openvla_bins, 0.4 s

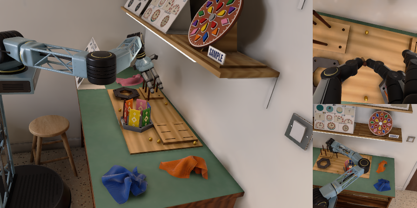R -42 -126 1553, 26 82 51, 44 37 -82, 5, tips 0 -17 175, 30 99 175, 0 12 177, -30 98 175. Base. Camera 748, 12 -89 -45

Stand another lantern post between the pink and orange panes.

93 149 63 126 146 137 0 128 128 128 128 126 128 128 128 128 128 127 128 128 128 128
